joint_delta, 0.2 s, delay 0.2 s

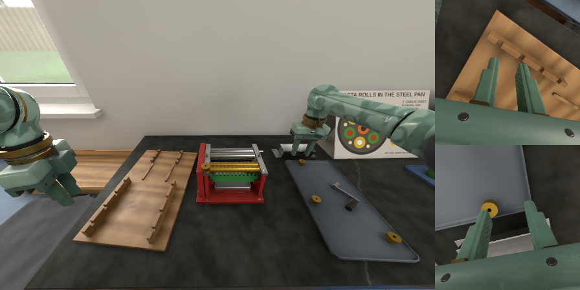R joints 107 36 -101 55 134 -109 57, 625 -334 1000, -1 0 -100, 6 100 0, 40. L joints 128 74 -104 122 146 -121 15, 389 342 1060, 0 1 -100, 97 26 0, 22. Torso joints 296. Base. Head -1 34. Camera 172 -1 1349, 82 -1 -57, -1 -100 0

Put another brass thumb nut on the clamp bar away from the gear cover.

R465486522412470511385500 B500500500
